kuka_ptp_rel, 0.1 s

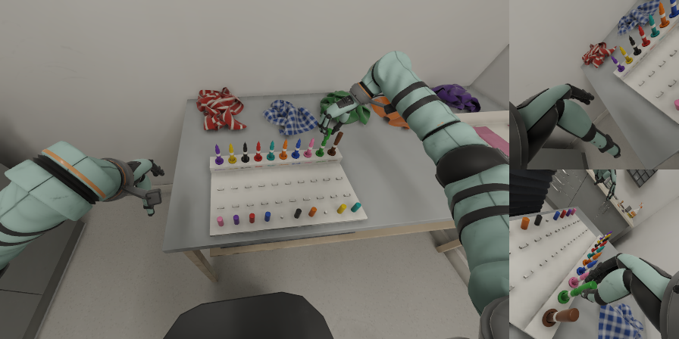R joints 65 54 -32 58 138 -112 -38, 584 -308 142, 0 0 -100, 5 100 0, 10, tips 13 27 105, 20 49 105, 6 50 106. L joints 48 49 -27 144 108 -153 133, 399 169 177, 0 0 -100, -100 0 0, 81, tips 13 10 103, 18 -89 104, 3 -90 105. Torso joints 223. Base. Camera 152 -11 540, 61 -9 -79, -13 -99 2

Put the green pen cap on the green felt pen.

R: PTP_REL {A1 -0.53, A2 -0.37, A3 0.10, A4 -0.26, A5 -0.63, A6 0.55, A7 -0.79}
R: GRIP(12.0)
R: SET_thumb({thumb_x 0.0, thumb_y -1.2, thumb_z 0.1})
R: SET_index({index_x 0.3, index_y 1.1, index_z 0.1})
R: SET_middle({middle_x 0.1, middle_y 1.3, middle_z 0.3})
